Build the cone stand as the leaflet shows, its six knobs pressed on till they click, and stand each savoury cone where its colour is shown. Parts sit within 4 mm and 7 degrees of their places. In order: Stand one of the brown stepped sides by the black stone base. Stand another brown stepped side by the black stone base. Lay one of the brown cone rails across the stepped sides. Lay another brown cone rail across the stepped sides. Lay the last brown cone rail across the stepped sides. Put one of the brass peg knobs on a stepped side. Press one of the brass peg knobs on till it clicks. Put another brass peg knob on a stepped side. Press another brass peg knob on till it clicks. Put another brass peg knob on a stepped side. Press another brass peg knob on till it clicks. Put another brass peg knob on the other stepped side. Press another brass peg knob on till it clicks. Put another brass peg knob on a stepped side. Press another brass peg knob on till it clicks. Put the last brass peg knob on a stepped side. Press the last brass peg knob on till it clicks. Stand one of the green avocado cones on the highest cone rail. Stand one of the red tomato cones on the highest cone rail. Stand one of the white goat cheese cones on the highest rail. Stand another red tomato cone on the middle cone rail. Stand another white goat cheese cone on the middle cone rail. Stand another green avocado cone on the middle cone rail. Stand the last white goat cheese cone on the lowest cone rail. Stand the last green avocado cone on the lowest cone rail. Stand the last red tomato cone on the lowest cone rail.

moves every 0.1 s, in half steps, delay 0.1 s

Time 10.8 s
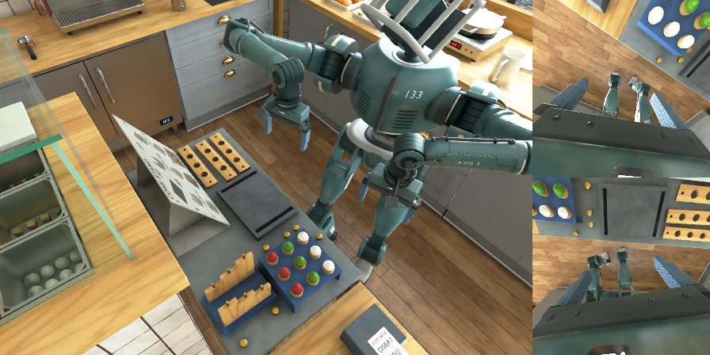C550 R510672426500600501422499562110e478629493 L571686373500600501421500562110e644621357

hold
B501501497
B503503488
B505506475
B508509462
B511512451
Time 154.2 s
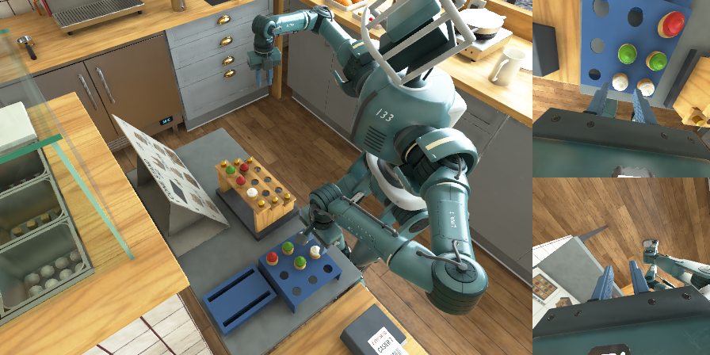C550 R497690518500600500596500528029e551654567 L530715364500600500445500584042e577646307

hold
hold
hold
L500514500
L503530500
L503540500e494508500
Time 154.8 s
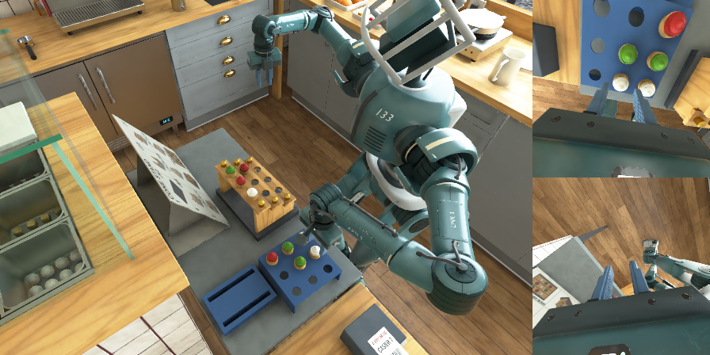C550 R497690518500600500596500528029e551654567 L530716364500600500445500584042e577647307

L501540501e493508501
L500532500e493508501
L500522500
L500510500
hold
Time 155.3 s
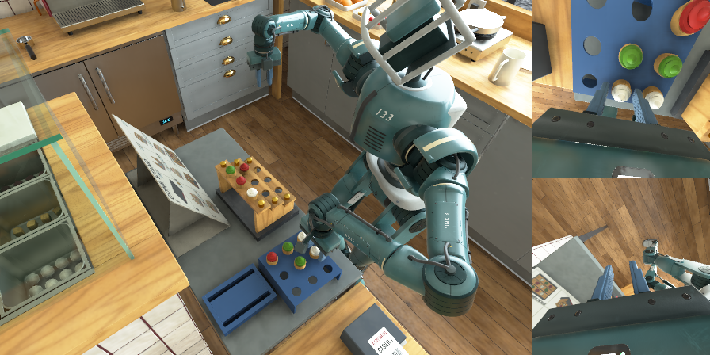C550 R497689518500600500596500528029e551653567 L530725365500600500445500584042e575649308

L500500500
hold
L499500499500500500489
hold
L500500500
hold
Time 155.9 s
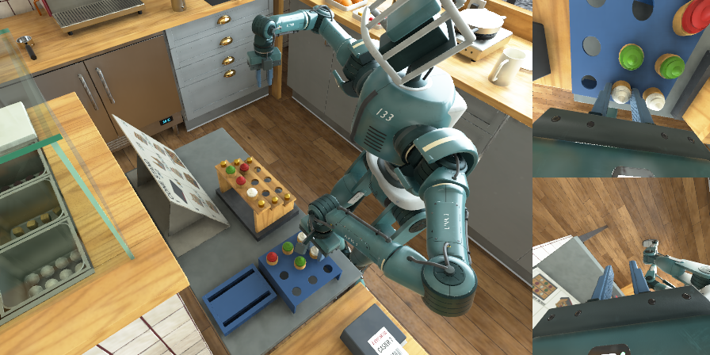C550 R497690518500600500596500528029e551653567 L530725364500600500445500584032e575649308

L500496500
L500476500
L500452500
L501424501
L500404503
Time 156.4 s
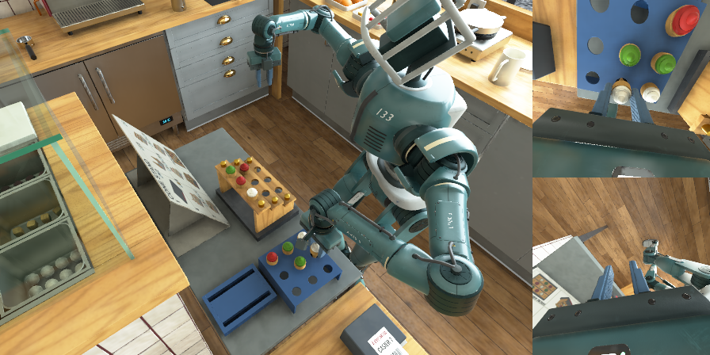C550 R497690518500600500596500528029e551653567 L530718364500600500445500583032e576648307

L490404515e496458507
L477416531
L461438551500498500500
L447462569
L440478582501498499500
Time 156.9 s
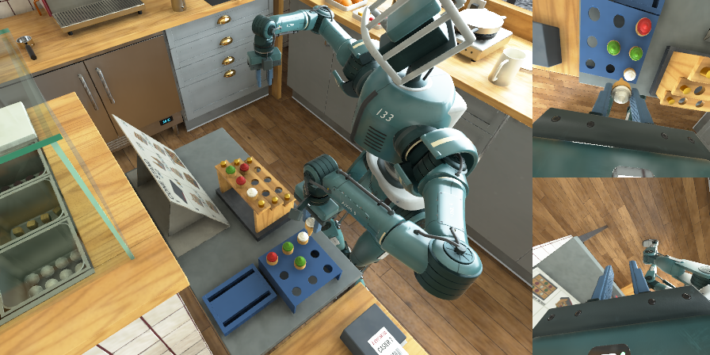C550 R497690518500600500596500528029e551654567 L524696373500600500444500583032e571638311

L436482586e408468568
L434484587500498500500
L434486587
L434486587501498501500
L436486586
